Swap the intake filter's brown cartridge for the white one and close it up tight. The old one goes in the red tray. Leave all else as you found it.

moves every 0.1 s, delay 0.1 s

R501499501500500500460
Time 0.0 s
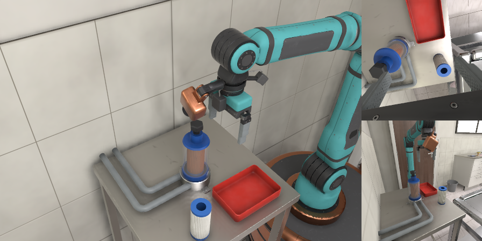C540 R525650424500600500556500417110

R500496502500503500460
R498491504500507500460
R495488507500517500476
R492489511500527500500
R488492515500539500500
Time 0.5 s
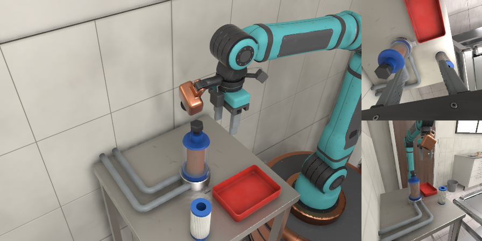C540 R523648425500600500545500411058

R485494519500549500500
R483497521500556500500
R482499522500559500500
R482500522501561500500
R482502522501561500500
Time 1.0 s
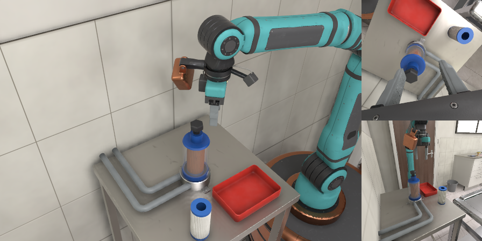C540 R516647433500600499472500404058

R483504522501561500500
R483507521501560500500
R484508520501557500500
R486510517501553500500
R489512514500542501500
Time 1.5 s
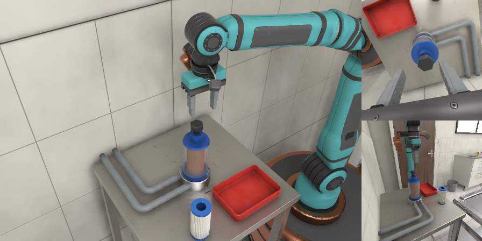C540 R509649442501600500408500460058

R493513511500530501500
R496510507500518500500
hold
R500502501
hold
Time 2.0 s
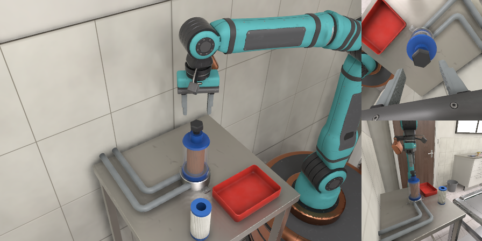C540 R506654446500600500400500495058

hold
hold
hold
hold
R503498500
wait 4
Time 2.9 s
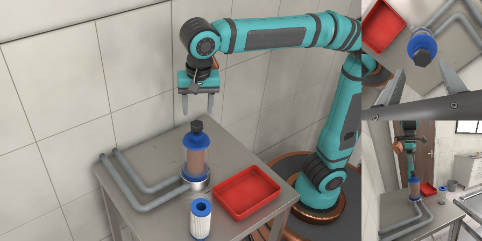C540 R506654446501600500400501495058

R501503500
R501509500500499501500
R501521500
R501530500500498501500
R500534499
R500531499
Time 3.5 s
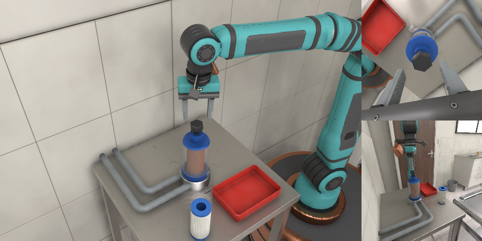C540 R506660446500600500400500494058

R500523500
R501516500
R501508500
hold
hold
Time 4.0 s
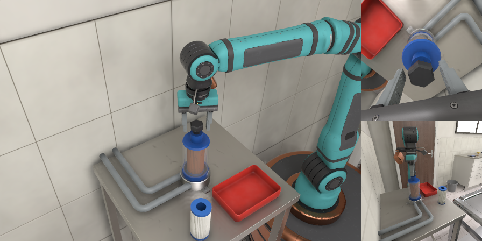C540 R506670446500600500400500493058

R501499501500500500460
R501499501500500500460
R501499500500500500460
R501499500500500501464
hold
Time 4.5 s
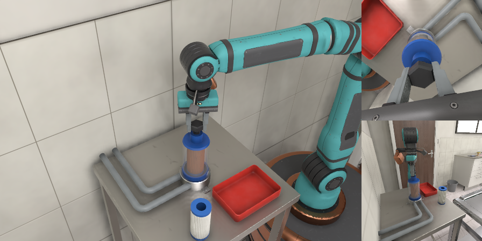C540 R506670446500600500400500493035

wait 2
R501498500500478501500
R501498500500455501500
R501498500500437500500
R501498500500432500500
R501497500500431500500
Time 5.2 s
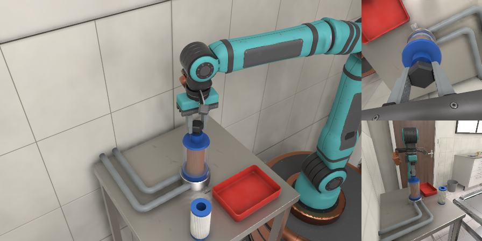C540 R506670446500600500411500455035

R501497500500431500500
R501497500500431500500
R501497500499431500500
R501497500499431500500
R501497500499431500500
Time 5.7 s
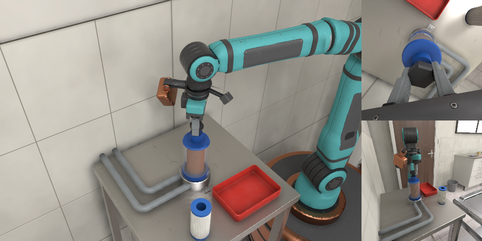C540 R506670446500600500492500400035

R501497500499431500500
R501497500499431500500
R501497500499430500500
R501497500500430500500
R501497500500431500500
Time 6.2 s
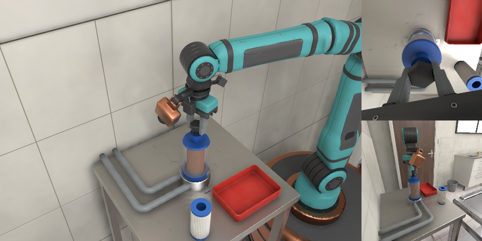C540 R506670446500600500581500441035

R501497500500431499500
R501497500500431499500
R501497500500431499500
R501497500500431499500
R501497500500431499500
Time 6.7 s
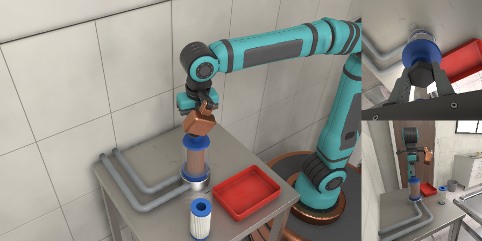C540 R506670446500600500593500538035

R501497500500431499500
R501497500500431500500
R501497500500433500500
R501497500500451500500
R501497500500473500500
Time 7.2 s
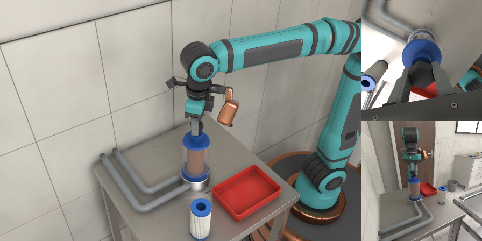C540 R506670446500600500517500599035

hold
hold
hold
hold
R501498500501500500515
R501499500501505500500
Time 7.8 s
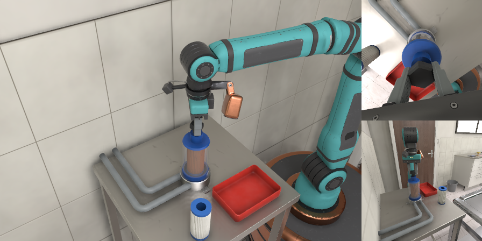C540 R506670446500600500494500600035

R501499500500523500500
R501500500500545500500
R501499501500561500500
R501499500500568500500
R501499500500570500500
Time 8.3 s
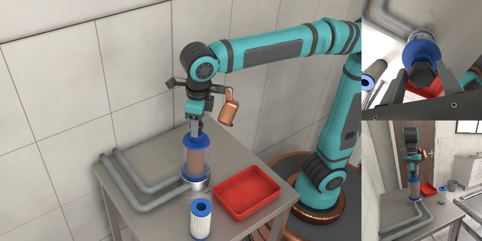C540 R506670446500600501534499594050

R501499500500571500500
R501499500500571500500
R501499500500570500500
R501499500500570501500
R501499500500570501500
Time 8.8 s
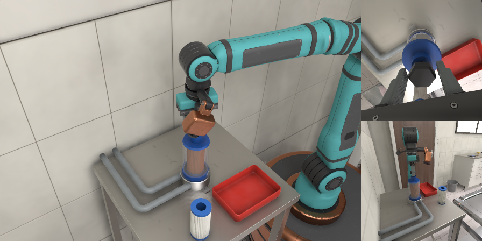C540 R506670446501600500598499518050

R502499500500570501500
R502499500500570500500
R501499500500571500500
R501498500500571500500
R501498500500571501500
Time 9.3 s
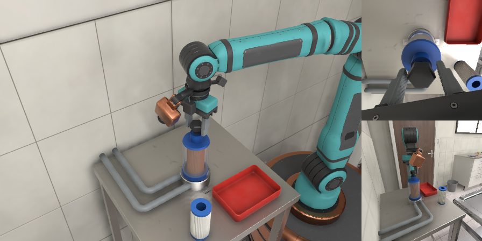C540 R506670445501600499566499425050

R501498500500570501500
R501499500500570500500
R501499500500570500500
R501499500501570500500
R501499501501570500500
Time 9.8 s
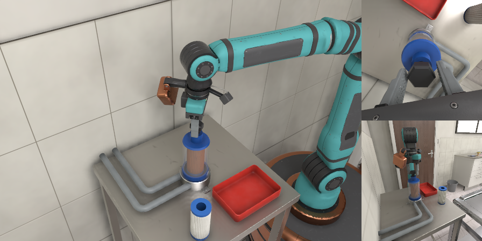C540 R506670445500600499469499405050

R501499500500571500500
R501499500500571500500
R501499500500571500500
R501499500500570500500
R501499501500569500500
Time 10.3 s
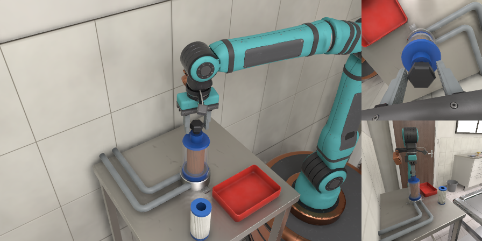C540 R506670446499600500402499479050

R501499501500552500500
R501498500500529500460
R501498500500510500460
R501498500500500500460
R501498500500481500490
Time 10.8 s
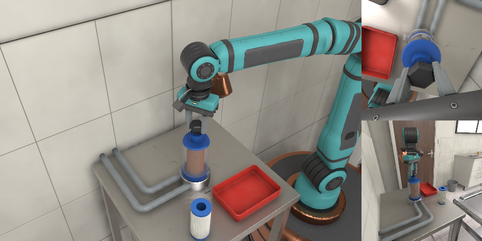C540 R506670446499600501410499544036

R501498500500459500490
R501498500500440500490
R501498500500432500500
R501498500500430500500
R501497500500430500500
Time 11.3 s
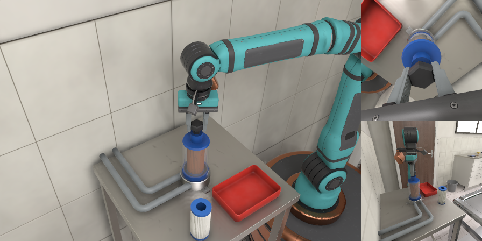C540 R506670446499600500401499488035

R501497500500430500500
R501497500500430500500
R501497500500429500500
R501497500500429500500
R501497500500429500500
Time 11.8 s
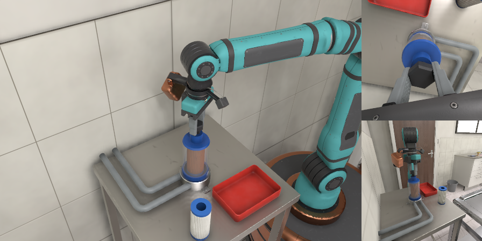C540 R506670446499600499460499409035

R501497500500430500500
R501497500500430500500
R501497500500430500500
R501497500500429500500
R501497500500429500500
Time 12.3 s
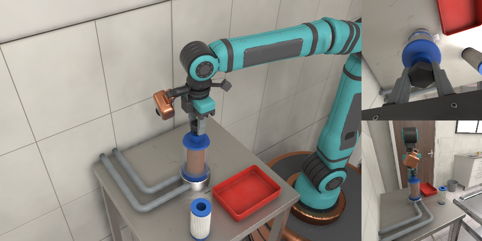C540 R506670446500600499558499419035

R501497500500429500500
R501497500500430500500
R501497500500430500500
R501497500500430500500
R501497500500429500500
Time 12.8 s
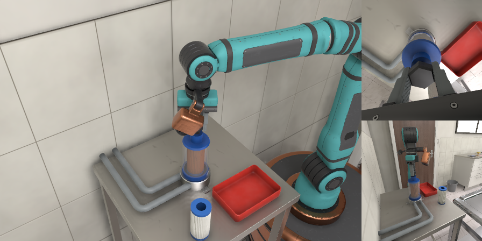C540 R506670446501600500600499509035

R501497500500429500500
R501497500500429500500
R501497500500430500500
R501497500500430500500
R501497500500444500500
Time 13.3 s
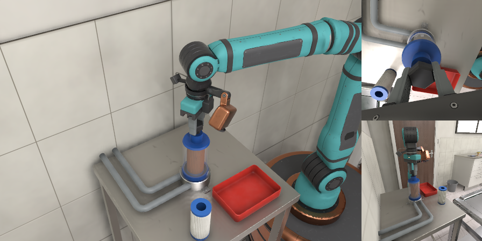C540 R506670446500600501542499591035

R501497500500466500500
hold
hold
hold
hold
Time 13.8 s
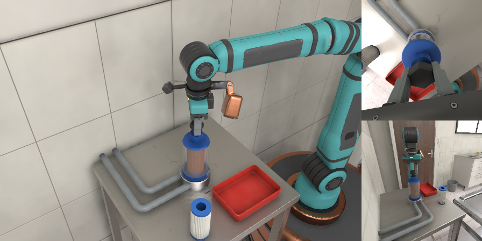C540 R506670446500600501494499600035

R501498500500500500515
R501499500500505500500
R501499500500524500500
R501500500500545500500
R501500500500561500500
R502499500500568500500
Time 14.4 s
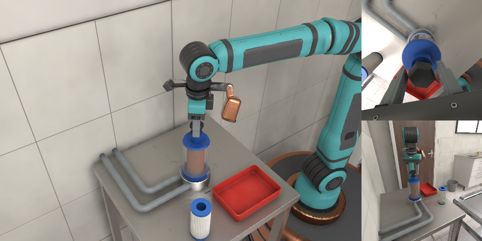C540 R506670446500600501516499599050

R502499500500570500500
R501499500500570501500
R501499500500570501500
R501499500500570501500
R502498500499571500500
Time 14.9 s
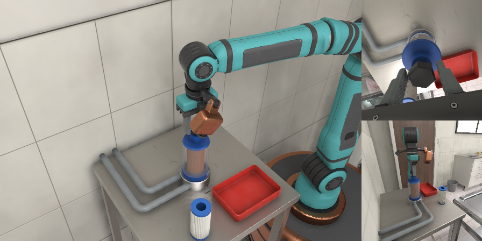C540 R506670446501600501592499539050

R501499500499571500500
R501499500500570500500
R501499500501570500500
R501499500501570501500
R501498500500571501500
